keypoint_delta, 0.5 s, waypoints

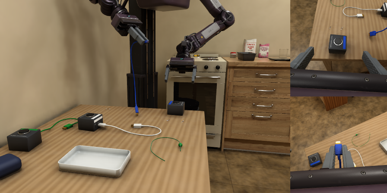R -7 1 844, 61 66 -44, -58 0 -81, 15. L 153 175 1022, -22 65 -73, -96 -1 28, 110. Base. Camera 306, 0 24 97, 100 1 0

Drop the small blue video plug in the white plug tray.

R469452404476500466489500494 L504489508499500501499500501 B500500500
